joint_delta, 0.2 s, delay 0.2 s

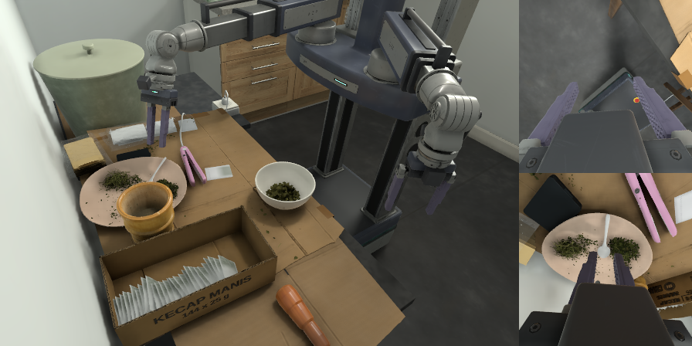R joints -12 84 127 11 -69 149, 721 18 105, 31 25 -92, -65 76 -1, 24. L joints 52 2 22 0 -90 0, 311 505 85, 0 0 -100, 79 -62 0, 80. Torso joints 594. Camera 884 750 608, -42 -63 -65, -85 53 4

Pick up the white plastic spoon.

R500500500501502500500 T491
